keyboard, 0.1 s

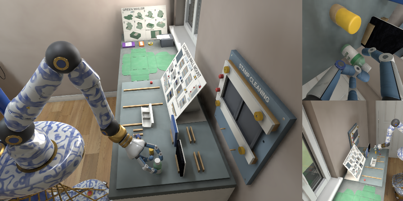R -17 744 413, 71 61 -34, 56 -79 -26, 48, tips 0 28 102, 30 17 147, -30 17 147. Base. Camera 801, -3 67 74, 100 4 0

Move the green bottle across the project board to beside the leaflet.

> x24 index -1 -1 0 middle 1 -1 0
